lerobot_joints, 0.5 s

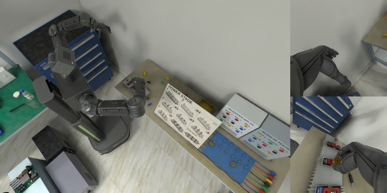R joints 112 45 -130 114 117 -28 -34, 445 -98 71, 0 -1 -100, 17 99 -1, 18, tips 12 25 104, 18 56 106, 3 55 105, -10 50 102, -23 52 92. L joints 147 78 -117 119 90 -81 40, 448 331 313, 0 0 -100, -100 0 0, 81, tips 13 10 103, 18 -89 104, 3 -90 105, -11 -90 102, -24 -88 86. Torso joints 675. Base. Camera 174 -779 1211, 21 42 -88, 83 -56 -7
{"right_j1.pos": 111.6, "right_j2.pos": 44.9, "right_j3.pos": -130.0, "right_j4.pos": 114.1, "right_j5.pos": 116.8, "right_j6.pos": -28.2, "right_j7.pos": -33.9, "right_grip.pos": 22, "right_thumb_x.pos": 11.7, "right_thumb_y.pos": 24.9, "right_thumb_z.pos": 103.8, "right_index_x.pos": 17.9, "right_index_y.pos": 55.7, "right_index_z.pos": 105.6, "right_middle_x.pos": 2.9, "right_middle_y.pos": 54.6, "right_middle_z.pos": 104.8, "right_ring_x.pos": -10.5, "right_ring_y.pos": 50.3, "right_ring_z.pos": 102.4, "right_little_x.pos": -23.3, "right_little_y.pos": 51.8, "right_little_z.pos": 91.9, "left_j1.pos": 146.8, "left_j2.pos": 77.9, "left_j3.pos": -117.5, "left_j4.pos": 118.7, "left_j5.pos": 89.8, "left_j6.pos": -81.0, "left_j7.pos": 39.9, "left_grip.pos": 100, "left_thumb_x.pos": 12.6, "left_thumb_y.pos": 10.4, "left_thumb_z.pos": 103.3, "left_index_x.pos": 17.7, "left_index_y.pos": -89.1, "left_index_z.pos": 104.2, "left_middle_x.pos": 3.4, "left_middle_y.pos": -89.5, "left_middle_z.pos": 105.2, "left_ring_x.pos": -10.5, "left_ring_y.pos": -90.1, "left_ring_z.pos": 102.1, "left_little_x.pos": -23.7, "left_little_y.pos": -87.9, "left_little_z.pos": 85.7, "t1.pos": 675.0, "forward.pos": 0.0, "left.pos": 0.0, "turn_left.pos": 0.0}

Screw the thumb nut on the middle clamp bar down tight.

{"right_j1.pos": 119.0, "right_j2.pos": 42.0, "right_j3.pos": -138.6, "right_j4.pos": 124.1, "right_j5.pos": 64.2, "right_j6.pos": -22.9, "right_j7.pos": 42.6, "right_grip.pos": 4, "right_thumb_x.pos": 14.9, "right_thumb_y.pos": 42.0, "right_thumb_z.pos": 97.9, "right_index_x.pos": 17.2, "right_index_y.pos": 43.5, "right_index_z.pos": 102.3, "right_middle_x.pos": 3.2, "right_middle_y.pos": 49.4, "right_middle_z.pos": 102.8, "right_ring_x.pos": -10.5, "right_ring_y.pos": 51.0, "right_ring_z.pos": 102.4, "right_little_x.pos": -23.1, "right_little_y.pos": 52.5, "right_little_z.pos": 91.9, "left_j1.pos": 146.9, "left_j2.pos": 77.9, "left_j3.pos": -117.4, "left_j4.pos": 118.8, "left_j5.pos": 89.8, "left_j6.pos": -81.0, "left_j7.pos": 40.0, "left_grip.pos": 100, "left_thumb_x.pos": 12.6, "left_thumb_y.pos": 10.4, "left_thumb_z.pos": 103.3, "left_index_x.pos": 17.7, "left_index_y.pos": -89.1, "left_index_z.pos": 104.2, "left_middle_x.pos": 3.4, "left_middle_y.pos": -89.5, "left_middle_z.pos": 105.2, "left_ring_x.pos": -10.5, "left_ring_y.pos": -90.1, "left_ring_z.pos": 102.1, "left_little_x.pos": -23.7, "left_little_y.pos": -87.9, "left_little_z.pos": 85.7, "t1.pos": 675.0, "forward.pos": 0.0, "left.pos": 0.0, "turn_left.pos": 0.0}
